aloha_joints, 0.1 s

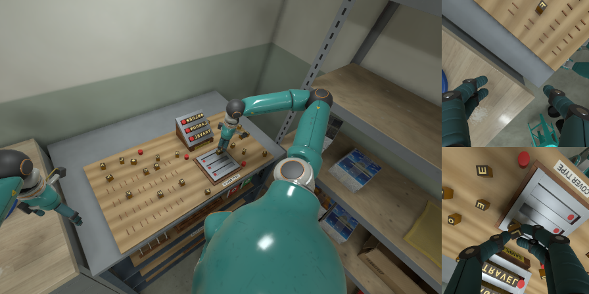R joints 79 104 -73 126 -88 72 111, 372 -389 942, 10 -4 -99, -36 93 -7, 12, tips 0 -16 145, 12 17 147, -12 9 144. L joints 106 64 -79 88 -77 91 -113, 525 220 1032, 0 0 -100, -94 -33 0, 93, tips 0 56 145, 12 -54 147, -12 -54 147. Torso joints 463. Base. Camera 82 196 1657, 30 -59 -75, -80 -58 14
[1.850, 1.116, -1.383, 1.541, -1.335, 1.586, -1.978, 0.73, 0.000, 0.056, 0.145, 0.012, -0.054, 0.147, -0.012, -0.054, 0.147, 1.379, 1.820, -1.271, 2.197, -1.529, 1.248, 1.938, 0.09, 0.000, -0.016, 0.145, 0.012, 0.017, 0.147, -0.012, 0.009, 0.144, 0.463, 0.000, 0.000, 0.000]

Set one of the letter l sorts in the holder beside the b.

[1.850, 1.116, -1.383, 1.541, -1.335, 1.586, -1.978, 0.74, 0.000, 0.056, 0.145, 0.012, -0.055, 0.147, -0.012, -0.055, 0.147, 1.377, 1.763, -1.248, 2.217, -1.590, 1.252, 1.668, 0.00, 0.000, -0.010, 0.143, 0.012, 0.007, 0.144, -0.012, 0.008, 0.144, 0.463, 0.000, 0.000, 0.000]
